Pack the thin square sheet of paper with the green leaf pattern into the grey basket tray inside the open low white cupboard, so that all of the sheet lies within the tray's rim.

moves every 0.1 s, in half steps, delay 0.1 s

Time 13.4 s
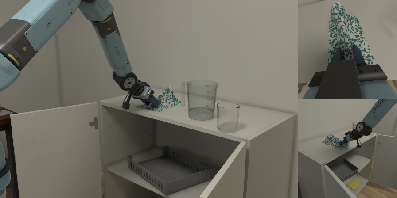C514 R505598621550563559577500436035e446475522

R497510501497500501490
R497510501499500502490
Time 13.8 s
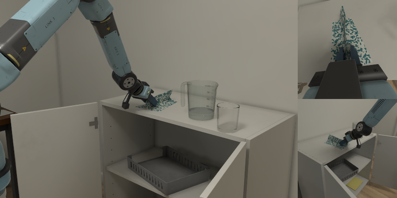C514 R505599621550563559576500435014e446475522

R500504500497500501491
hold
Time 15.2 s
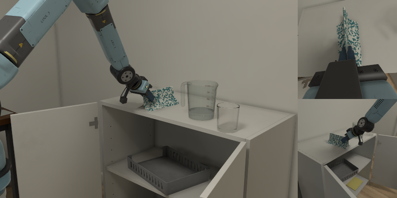C514 R501587618550564559576500435006e439466517

R441454441501502498500
R430472432503502499500e471450452
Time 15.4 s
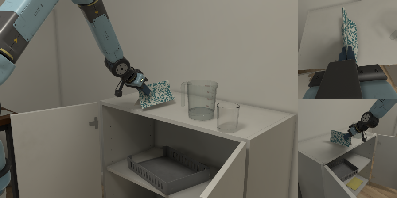C514 R495582611550563559576500435006e434459513

R424484430503502499500e477456455
R427490429503502499500e474462462
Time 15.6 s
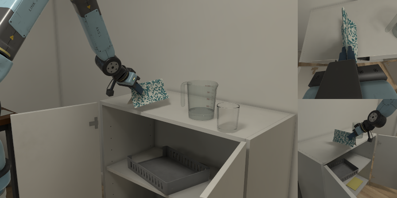C514 R487580604551562559576500435006e432454507

R424494430503504497500e470466467
R424496430
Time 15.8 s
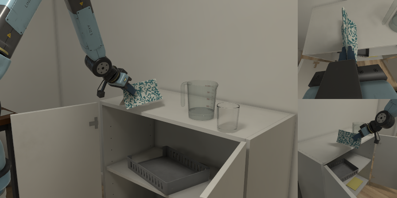C514 R479579596552561560575500434006e428450504

R424500430501504498500
R425510432501504498500
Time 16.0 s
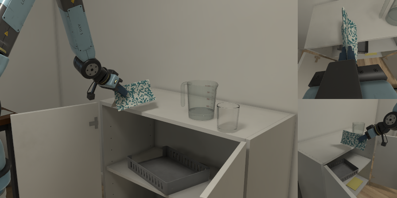C514 R471579589554560559574500433006e425447501

R427524435501504498500e479492498
R433544442500506500500e494510521
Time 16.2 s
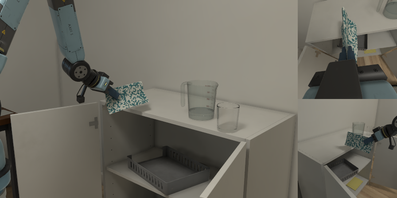C514 R463582582555560559573500432006e422446500

R443564454499510502500e503528546
R461584472499510502500e515552572
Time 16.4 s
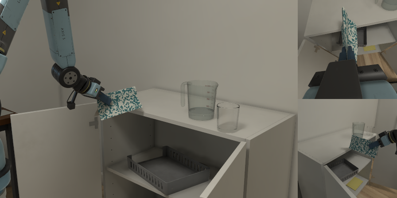C514 R456589577556560557571500430006e422449505

R480594490497510501500e526570587
R497600507497512503500e532580590
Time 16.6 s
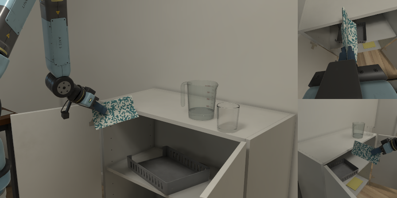C514 R454599575558561554568500427006e425456514

R510600519497512503500e532586583
R519596529497510503500e532588577
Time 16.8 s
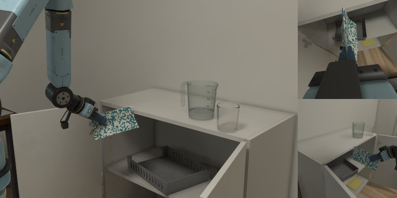C514 R455610577560562551565500424006e428465523

R523592535499510504500e530586567
R530588539499510504500e528586560
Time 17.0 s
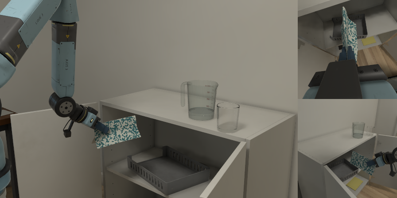C514 R457620581561563548562500422006e431474530

R535586543497510501500e526584555
R538582547499508502500
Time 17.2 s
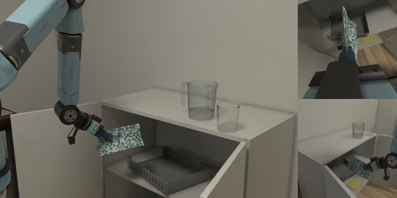C514 R462632587563564545558499419006e434483536

R536576546499508502500
R530562538499508502500
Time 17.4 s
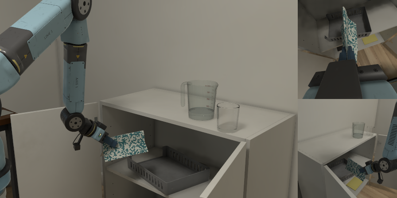C514 R465638591563564543557500418006e436492541

R521544530
R511520515
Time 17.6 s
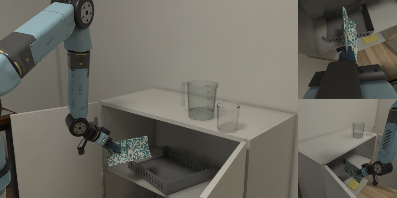C514 R467643594564565542555500416006e437497544

hold
R500496500
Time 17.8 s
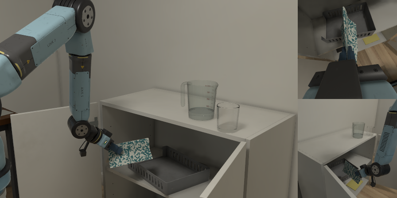C514 R467644595564565542555500417006e437498544

hold
hold
R523500513e514508497
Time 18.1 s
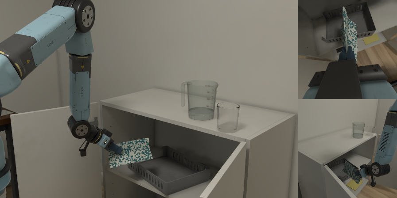C514 R467644595564565542555500417006e437498544

R547504529e522516498
R568508541501502498500e526524499
